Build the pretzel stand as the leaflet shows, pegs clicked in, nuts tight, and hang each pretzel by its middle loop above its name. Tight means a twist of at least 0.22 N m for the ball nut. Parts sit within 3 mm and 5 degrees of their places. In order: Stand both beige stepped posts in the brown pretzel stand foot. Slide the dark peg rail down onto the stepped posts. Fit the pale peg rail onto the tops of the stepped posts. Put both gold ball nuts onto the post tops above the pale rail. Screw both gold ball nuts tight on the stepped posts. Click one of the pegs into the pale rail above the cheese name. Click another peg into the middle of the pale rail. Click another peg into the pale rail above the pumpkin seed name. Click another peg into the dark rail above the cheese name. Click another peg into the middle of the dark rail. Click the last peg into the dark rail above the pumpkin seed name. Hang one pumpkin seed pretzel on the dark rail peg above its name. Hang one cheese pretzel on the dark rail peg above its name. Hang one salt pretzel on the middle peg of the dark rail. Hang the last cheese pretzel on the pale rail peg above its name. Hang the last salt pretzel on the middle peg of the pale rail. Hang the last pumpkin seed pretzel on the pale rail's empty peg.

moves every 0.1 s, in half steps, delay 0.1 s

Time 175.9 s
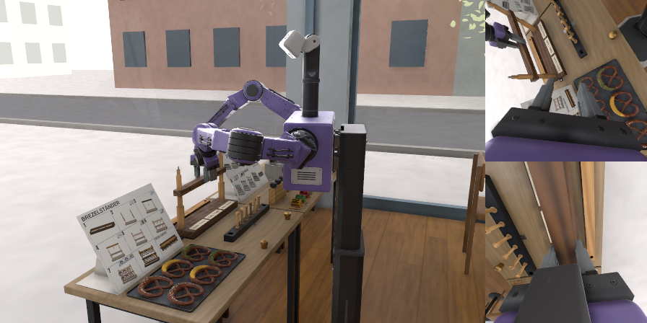C515 R449656748500600500408500540036e512547739 L469617648499581559538555426046e504566538

R502556501
R502540501
hold
hold
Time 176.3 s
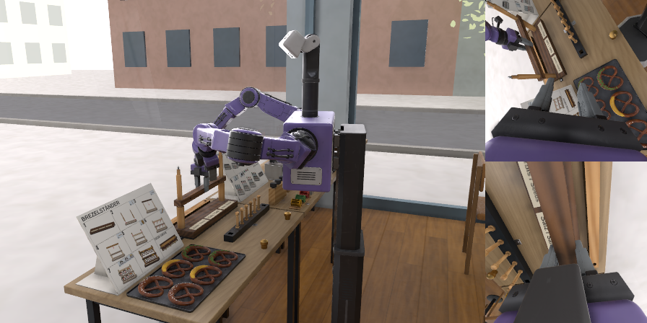C515 R449667748500600500408500540036e509554739 L469617648500581559539555426046e504566538

hold
hold
R500502500500500500520
hold
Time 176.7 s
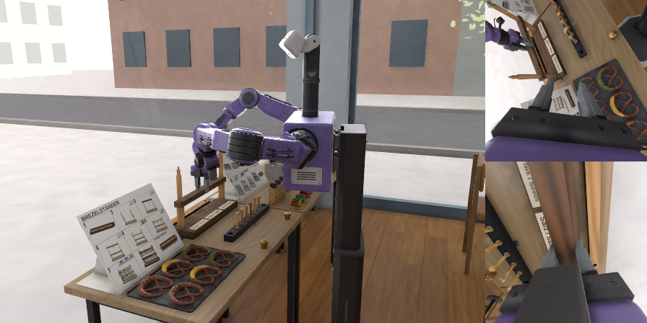C515 R449668748500600500408500540036e509554739 L469617648500581559538555426046e504566538

hold
hold
R500496500
R500474500
R500446500
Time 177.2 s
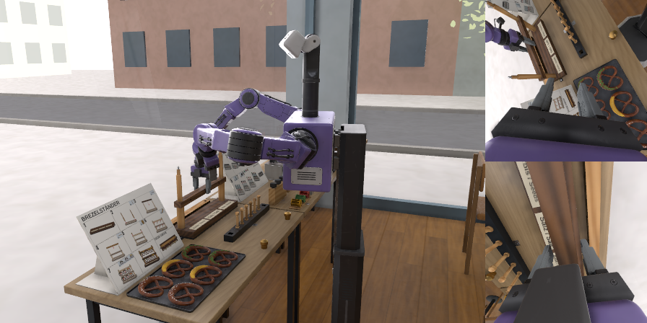C515 R449668748500600500408500540056e508554739 L469617648500581559538555426046e504566538

R502422501
R505412503
R519424512500504500500
R536446522500508500500
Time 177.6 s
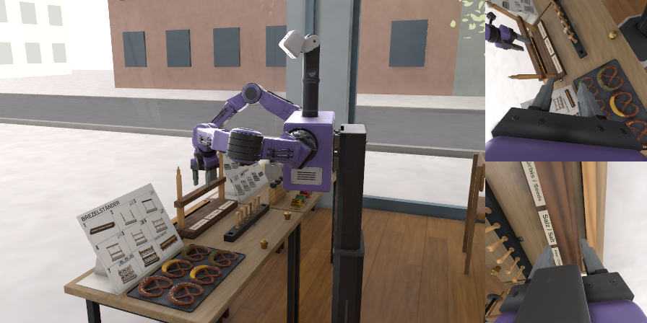C515 R449658748500600500408500540056e512548739 L469617648500581559538555426046e504566538

R563474543502516501500e539452511
R588496562502522501503e545454518
R610504575502526501500
R621506581501528503500
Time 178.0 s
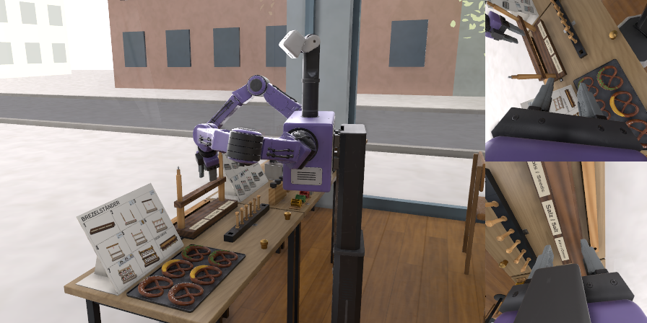C515 R457651754499600501411499546059e518539741 L469617647500581559538555426046e504566538

R623504580501528503500
R617506574503526504500
R597506560504522502500
R573506546502516501500
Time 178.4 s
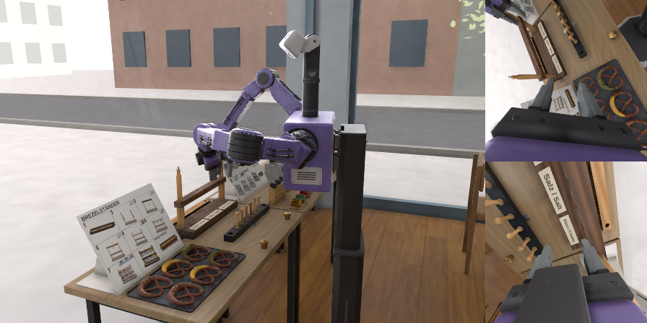C515 R476652767497600502420497560059e528533747 L469617648500581559538555426046e504566538

R543502526500510500500
hold
hold
R502500501
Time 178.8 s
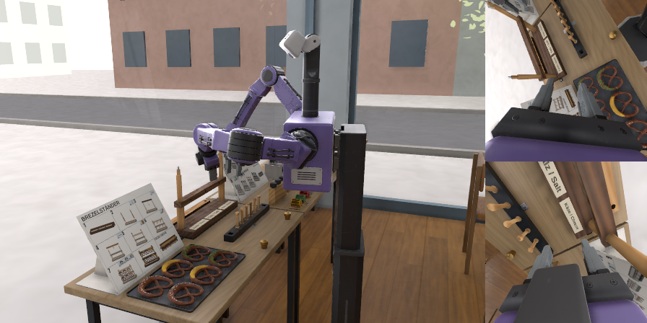C515 R486653773496600502424496565059e533530750 L469617648500581559538555426046e504566538

hold
hold
B500500504
B500500517
B500500535
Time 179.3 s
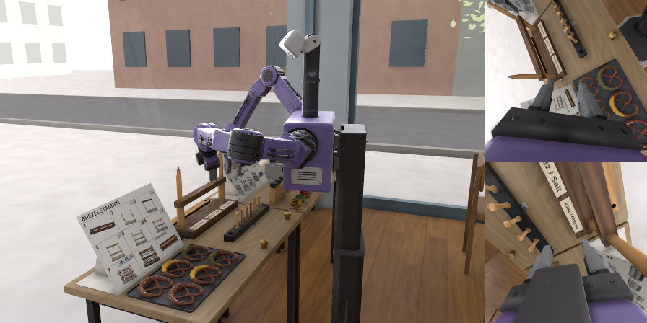C515 R484653772497600502423496564059e532530749 L470617646499581559540555426046e506566537

R497500496 L500500496 B500500552
R496498494 B500500563
B500500567
B500500564
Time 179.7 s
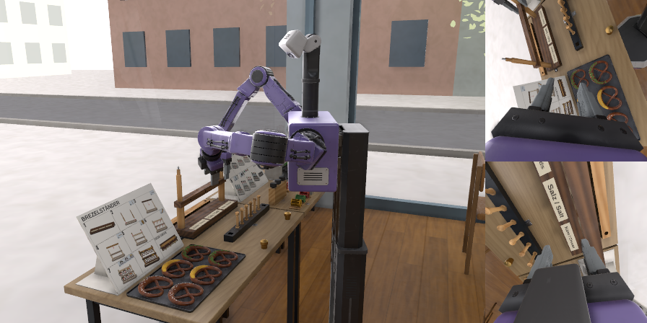C515 R468653757496600502415496553059e521531743 L471617630490581558550555433046e520566530

B500500554
B500500539
B500500521
R500500504
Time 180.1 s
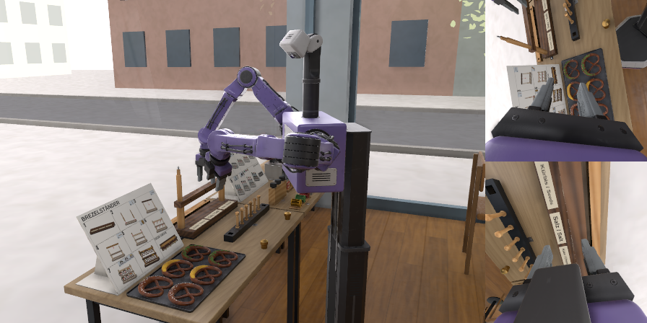C515 R454653740496600501408496540059e507531733 L476617616482580557559555441046e540566522

R502500505 L498500504
hold
R502500501
hold
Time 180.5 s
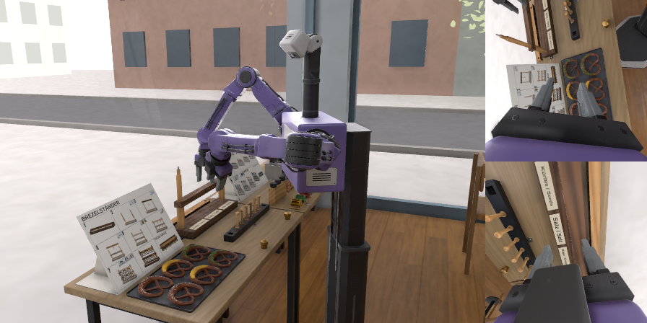C515 R454653740496600501408496540059e506530732 L476617616482581556559555441046e541566522

hold
R472498511501500503500
R441500524
R410510537502498505500
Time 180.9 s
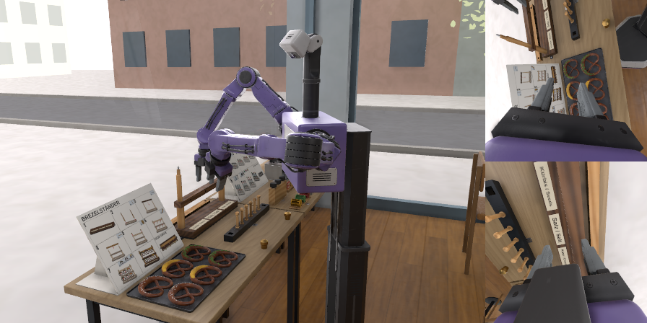C515 R452652741496600502408495540059e506531732 L476617616482581556559555441046e541566522

R395522544504498506500
R395520544504496513500
R404512539505496516500
R424524531505496516500
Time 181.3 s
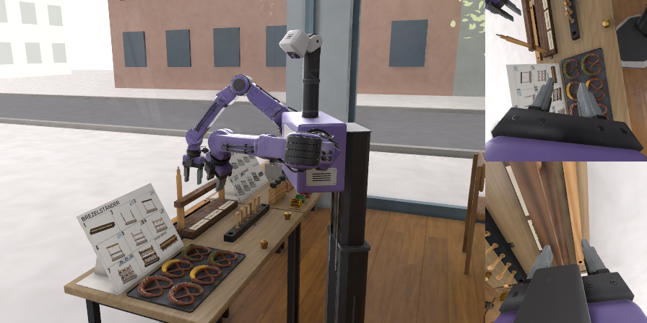C515 R434655748490599503408490538059e498541736 L475617616482581556559555441046e541566522

R445550524
R465590516500500500500
R479622512497504492500
R490640506496504487500
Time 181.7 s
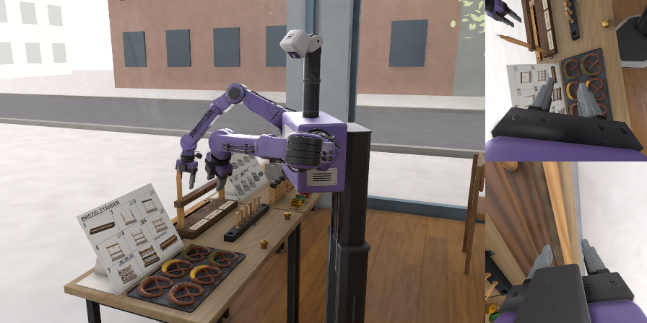C515 R427664751488599504408487537059e493549737 L476616616482581556559555441046e541566522

R500640504496504487500
R504618502496502489500
R506588501496502494500
R503552499
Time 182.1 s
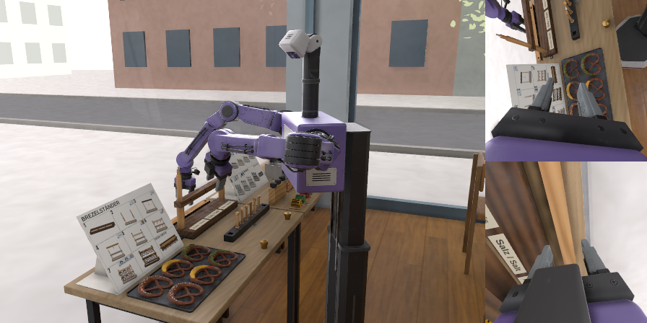C515 R426685752495600502408495539059e486568738 L475617616482581556559555441046e541566522

hold
R501508498500500500500
hold
hold
R500524500
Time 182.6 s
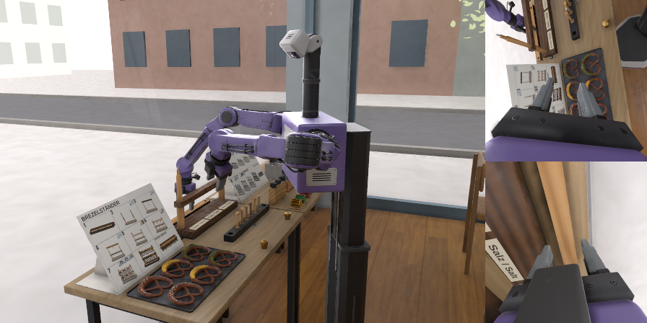C515 R426690752496600501408496540059e485574738 L476617616482581556559555441046e541566522

R497548501
R497564501
R497562501
R500542500
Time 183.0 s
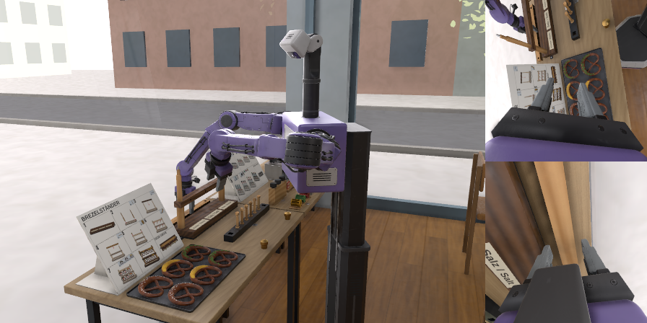C515 R426697752496600501408496540059e484583737 L476617616482581556559555441046e541566522

R500522500
hold
hold
hold
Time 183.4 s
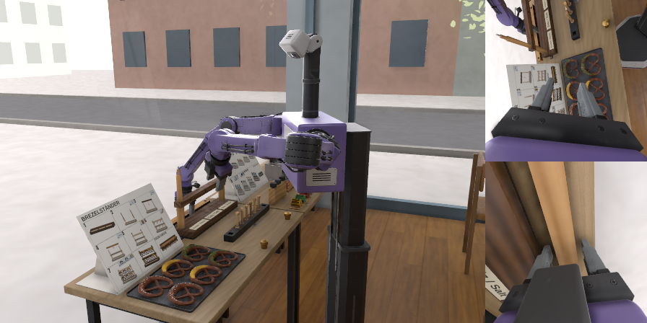C515 R426701752496600502408496540059e484586737 L476617616482581556559555441046e541566522

R500500500500500500460
R502500501500500500460
R502500501500500500460
R500500500500500500490
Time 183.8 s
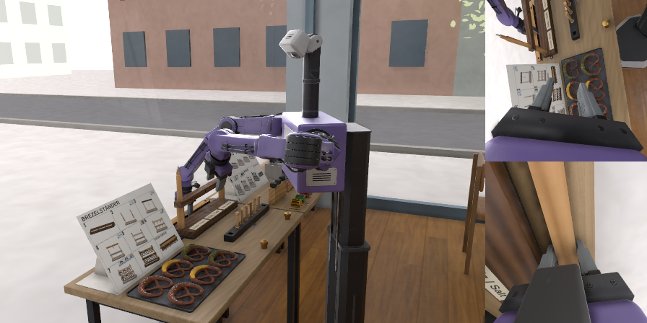C515 R426701752496600501408496540036e484586737 L476617616482581556559555441046e541566522

R500500500500500500490
R500500500500500500490
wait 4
R500468500
R500432500
R497388501
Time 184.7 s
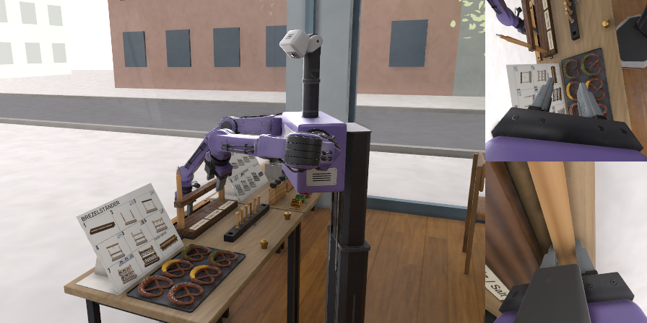C515 R426701752497600501408496540036e484585737 L476617616482581556559555441046e541566522

R500360500
R500344500
R502340501
R502340501
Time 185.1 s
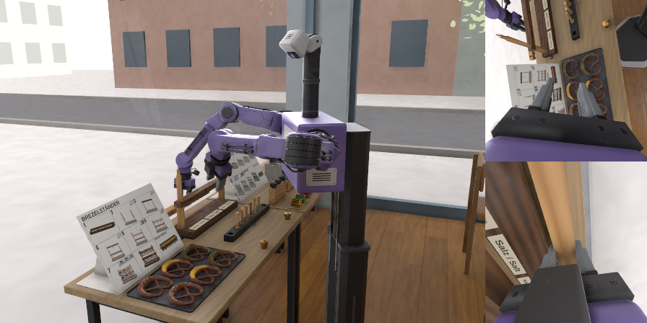C515 R426681752496600502408496540036e487567739 L476617616482581556559555441046e541566522

R502340501e542394492
R500340500e546404489
R501340498e547412490
R503346499
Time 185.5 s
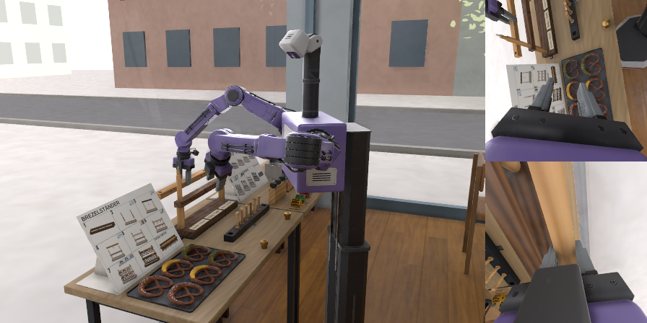C515 R426656752496600501408496540036e493549738 L475617616482581556559555441046e541566522

R508352497
R530368490
R555384480
R574406477
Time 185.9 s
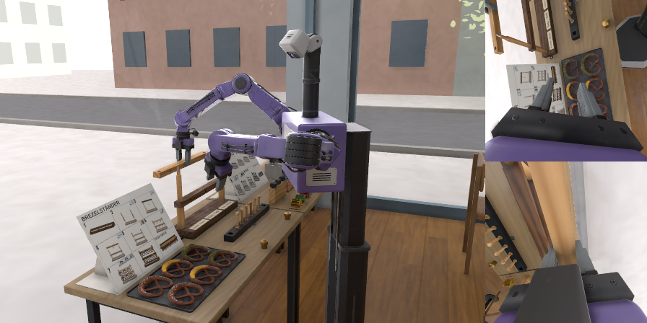C515 R427632752496600501408496540036e502537737 L475617616482581556559555441046e541566522

R582422479499500497500
R577440485498500495500
R569456492
R557478497498502495500
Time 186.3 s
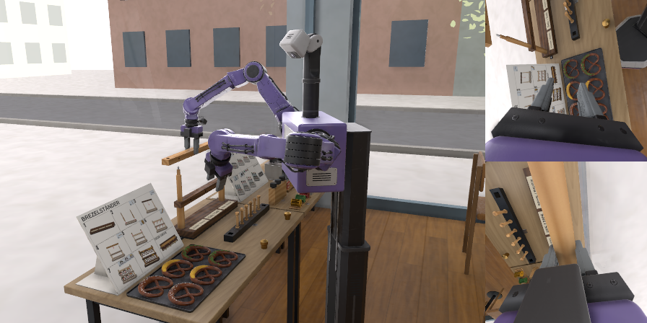C515 R441617748497600501408497540036e517524736 L476617616482581556559555441046e541566522

R550496498498500495500
R537516498
R521528497
R508526497499500497500
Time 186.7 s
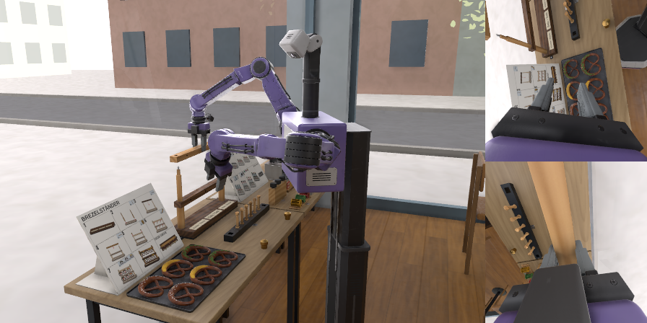C515 R448617748499600500408499540036e521521736 L476617616482581556559555441046e541566522

hold
hold
hold
hold
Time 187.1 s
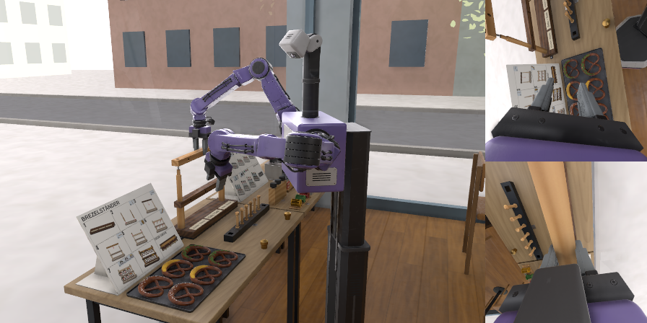C515 R448620748500600500408500540036e520522737 L475617616482581556559555441046e541566522

hold
hold
R501506498
R502514496
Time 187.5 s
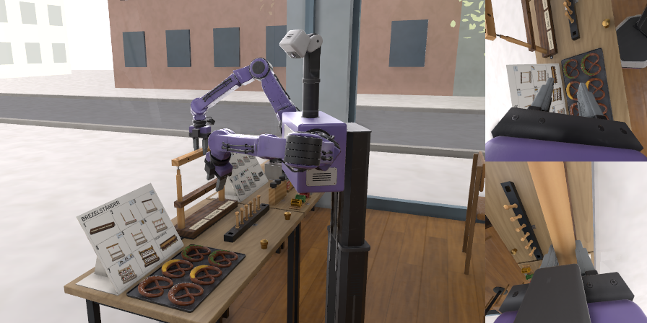C515 R449620748500600500408500540036e520522737 L476617616482581556559555441046e541566522

R502522496500498500500
R501524498
R501522498
R500518500
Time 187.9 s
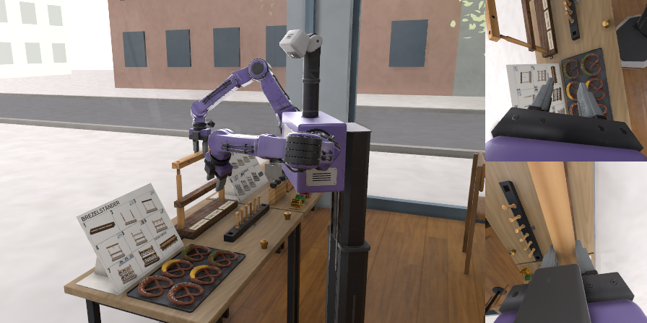C515 R449624748500600500408500539036e519523737 L476617616482581556559555441046e541566522

R500516500
R502512501
R503508499
hold
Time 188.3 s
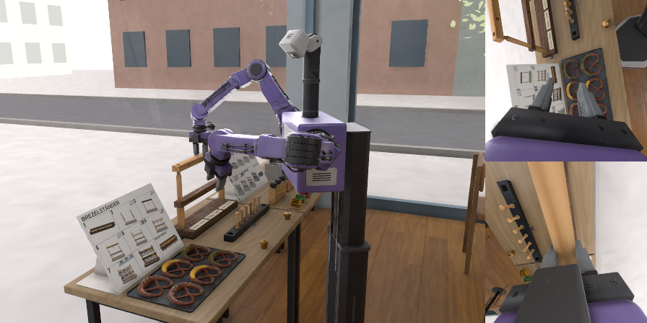C515 R449627748500600500408500539036e517524737 L476617616482581556559555441046e541566522

hold
R500498500
hold
R500498500
R500504500
R501514498
R501520498
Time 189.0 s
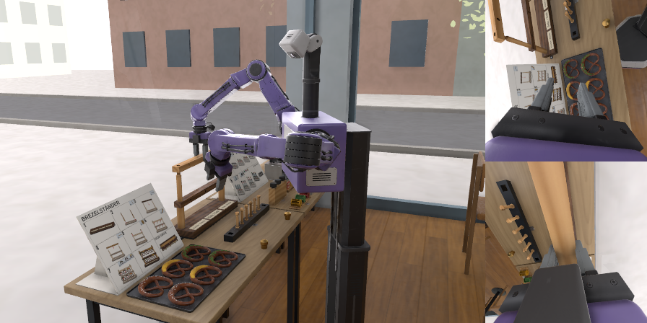C515 R449627748500600500408500539036e517524737 L476617616482581556559555441046e541566522

R501522498
R500516500
hold
hold
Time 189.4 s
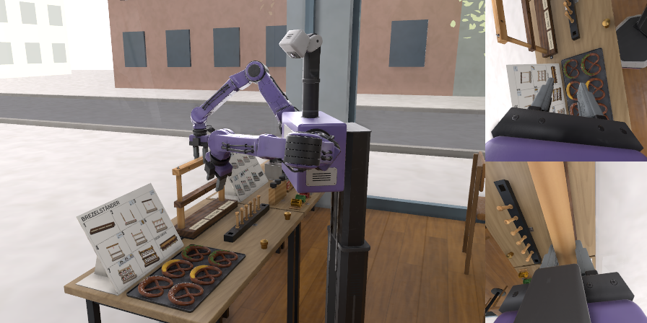C515 R448631747500600500408500539036e515526738 L475617616482581556559555441046e541566522

hold
hold
R502500501500500500520
hold
hold
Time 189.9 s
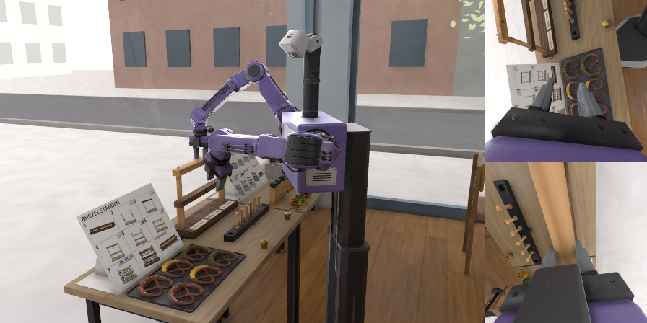C515 R449631748500600500408500539044e515526738 L476617616482581556559555441046e541566522

hold
R500486500
R500462500
R500442500
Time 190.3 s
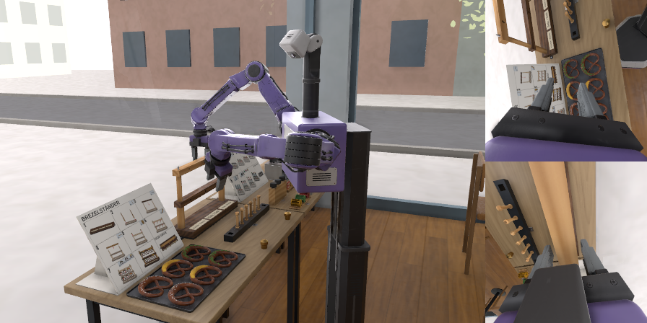C515 R449630748500600500408500539056e515526738 L476617616482581556559555441046e541566522

R501436498
R501450498
R500470500
hold
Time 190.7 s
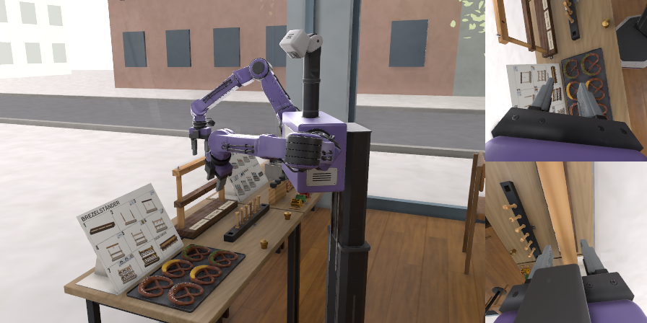C515 R449621747500600500408500539056e519523737 L476617616482581556559555441046e541566522

hold
hold
hold
B500500499
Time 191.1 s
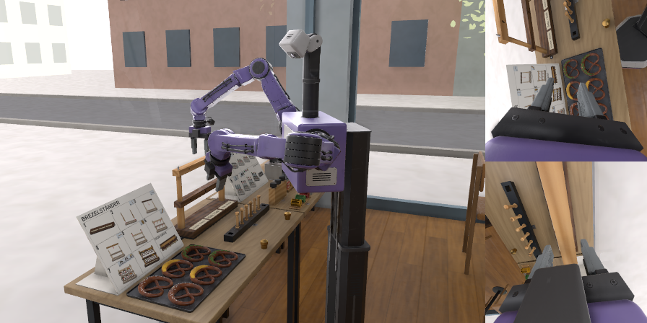C515 R449620748500600500408500539056e520522737 L476617616482581556559555441046e541566522

B498500492
B495500479
B492500463
R504500504 L502498505 B489501448
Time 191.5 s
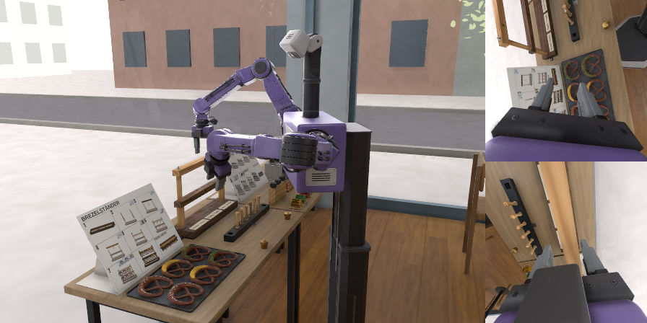C515 R453620752500600500409500543056e523522738 L475617619484580557557555439046e539566523

R506500505 B486501437
B484501430
R504498502500502500500 B483501426
R503498499 L503500499 B483501424
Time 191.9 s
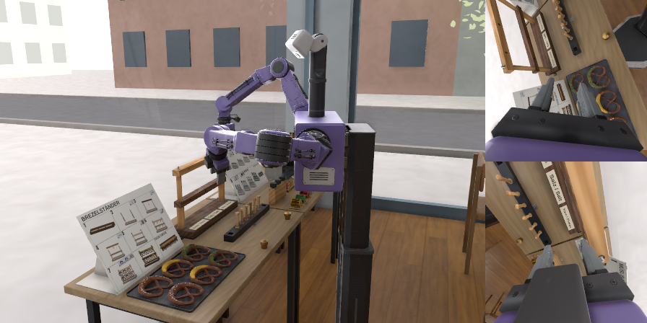C515 R480621773500600500419500558056e544522746 L477617639495581559545555429046e523566531

B484501427
B485501434
B487501443
B490501454
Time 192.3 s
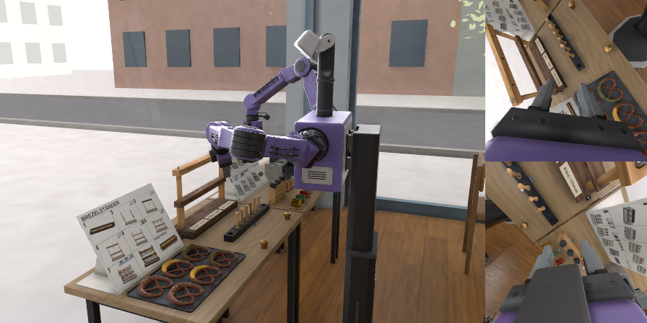C515 R514620790500600500433500574056e571522751 L483617659507581559529555422046e505566545

R496498498 B493500469
R495500497 L497500496 B496500485
R493500496500498500500 L496500496
hold
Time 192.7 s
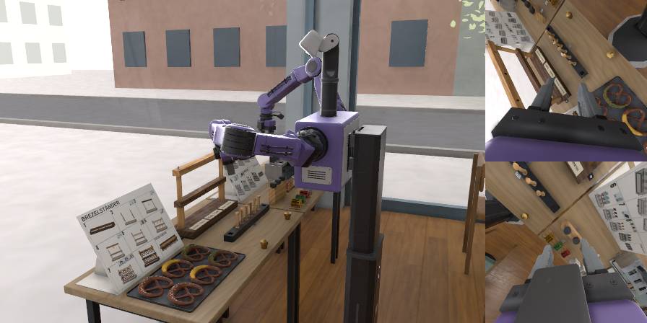C515 R528620795500600500439500579056e584522751 L487616667511581558523555419046e498566553

hold
hold
hold
hold
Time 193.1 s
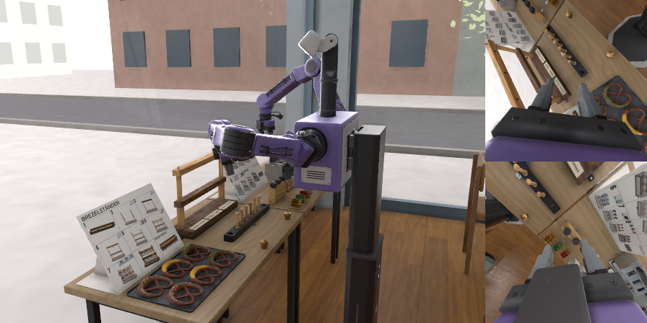C515 R527620795500600500438500579056e584522751 L486617666511581558523555420046e499566552

hold
hold
R513520478496488500500 L504528506492482494508
R528540454492474498500 L512556513482462487500
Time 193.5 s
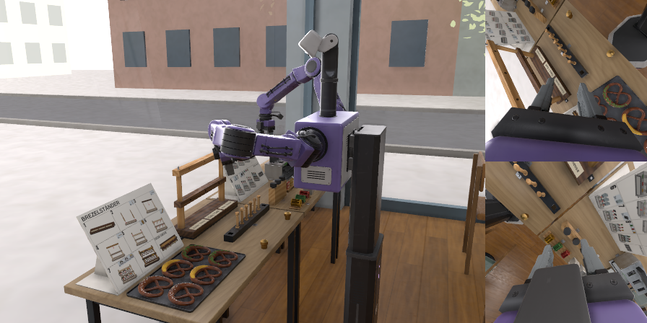C515 R527620794500600500438500579056e584522751 L486617666511581558523555420046e499566552

R546566427489458499500 L521590520471438478500
R554582411489448499500 L529610522464424473500
R557594401487444498500 L540622518462412472500
R553602395484442492500 L549626514462408472500
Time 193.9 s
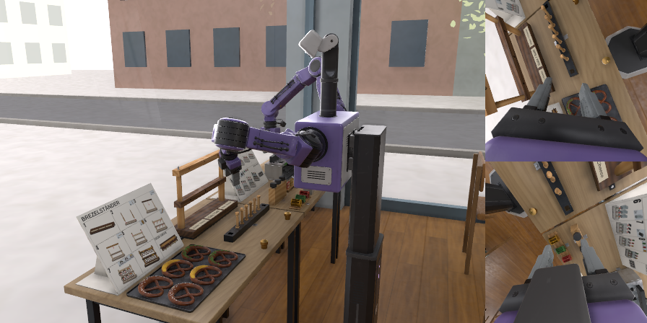C515 R534631783501600494422504562056e588522752 L490631669504588547555537425054e494562560

R544610395472442479500 L557626506463404475500
R533616398463442468500 L564626501467406477500
R531620408470448471500 L570624495468406479500
R533622416487456487500 L576622491471408483500e462556620
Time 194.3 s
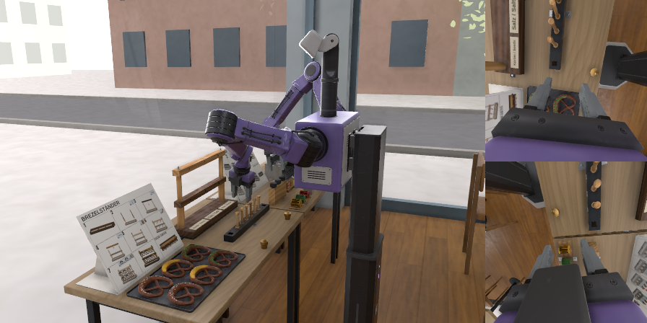C515 R541649766517597482408522532056e584528759 L499652670497596527590514459054e485559580

R541624422506464510500 L582616488472408484500
R546622427518470527500 L589612482473408487500
R545620433524476537500 L583608481475416487500
R538616443524482537500 L571606484479428489500
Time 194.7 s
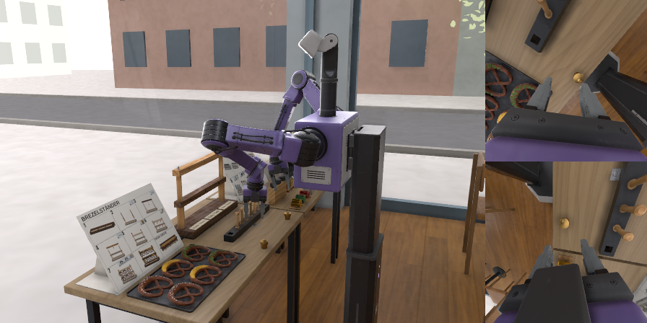C515 R547670754517598488402518513056e570537761 L512671668497600509600503508054e480570599

R526598457519488530500 L547592490487450491500
R514576471512492521500 L527572496492470494500
R505544485 L513544497
L505520498
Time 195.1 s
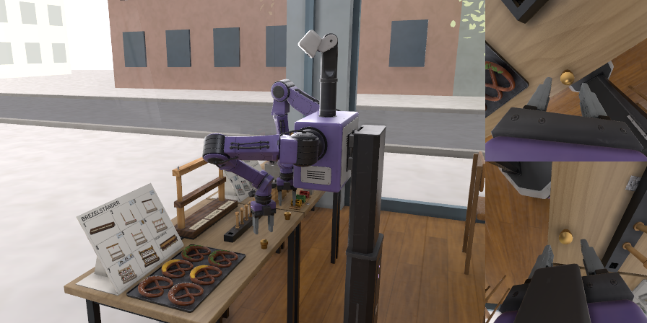C515 R551686747502600499400502506056e545546744 L520686667500600500593500536054e479583610

hold
hold
hold
hold
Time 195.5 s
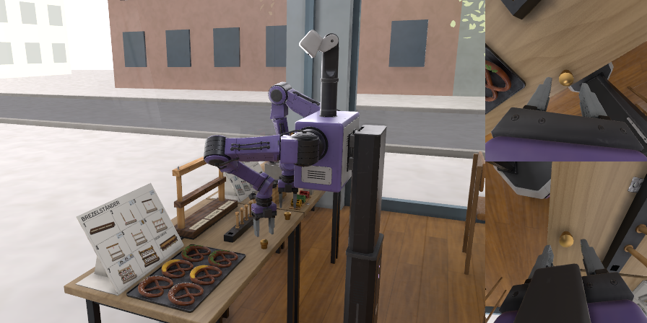C515 R552687747500600500400500506056e541549740 L521688666500600500593500537054e479586610

hold
R501526503 L500526500
R501552503 L500550500
R502570501 L500568500
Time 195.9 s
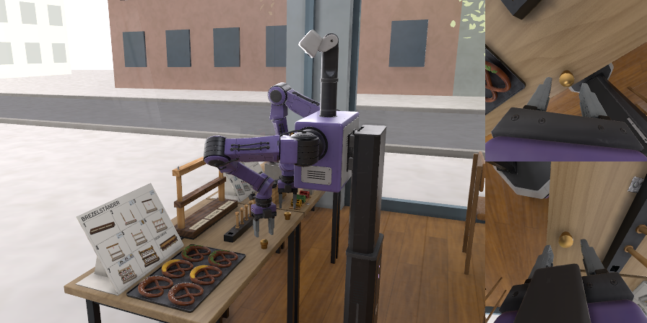C515 R552689747500600500400500506056e541550740 L520689666500600500593500537054e479586610

R500566500 L498566499
R498546499 L498546499
hold
hold
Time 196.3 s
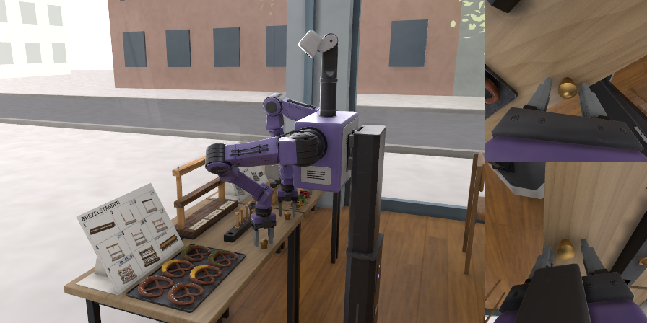C515 R552699747500600500400500506056e536561740 L520699666501600500593499537054e480593613

hold
hold
R500500500500500500460 L500500500500500500460
R500500500500500500460 L500500500500500500460
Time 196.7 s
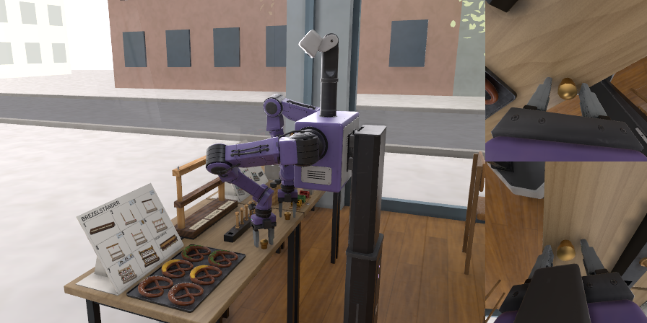C515 R552699747500600500400500506056e535562740 L520699666501600500593500536054e480593613

R502500501500500500460 L502500501500500500460
R500500500500500500490 L502500501502500501490
R500500500500500500490 L500500500500500500490
R500500500500500500490 L500500500500500500490
